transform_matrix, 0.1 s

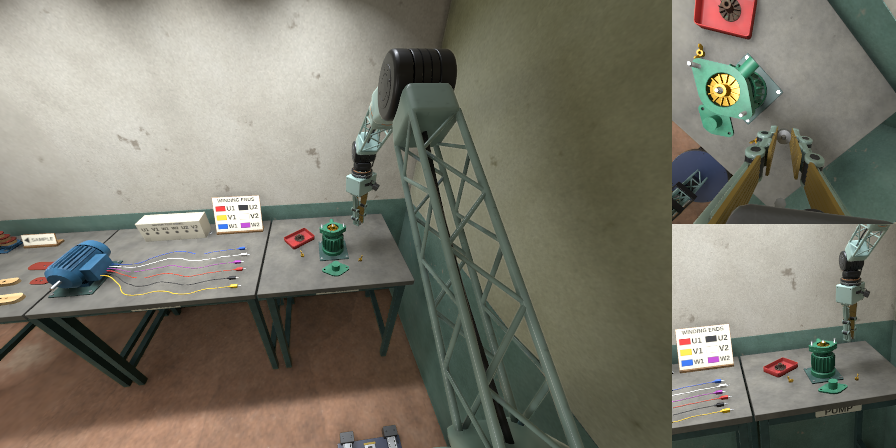R 962 -11 173, 1 -1 -100, 64 -77 1, 24. Camera 67 201 803, 81 -9 -58, -11 -99 0
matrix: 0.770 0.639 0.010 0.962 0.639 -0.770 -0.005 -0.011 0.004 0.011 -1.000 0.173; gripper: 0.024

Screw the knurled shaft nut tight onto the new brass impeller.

matrix: 0.732 0.681 0.002 0.958 0.681 -0.732 -0.003 0.015 -0.001 0.004 -1.000 0.202; gripper: 0.000
